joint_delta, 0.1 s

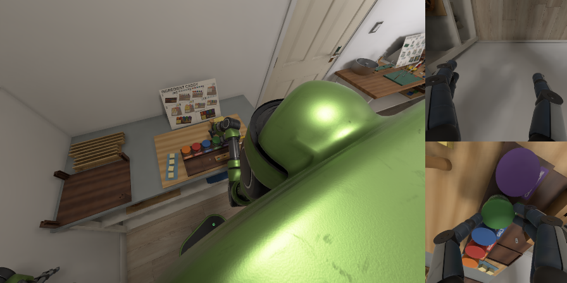R joints 41 1 105 34 -74 133, 466 -462 89, 12 2 -99, -99 -11 -12, 50, tips 0 -31 144, 12 36 146, -12 36 146. L joints 35 10 95 -39 -111 -75, 407 529 84, 11 8 -99, -86 50 -6, 126, tips 0 75 145, 12 -74 147, -12 -74 147. Torso joints 676. Base. Head -45 55. Camera 84 -51 871, 40 -40 -82, -70 -71 0

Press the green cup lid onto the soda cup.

R485515484472489519485t500530489i500472493m500472493
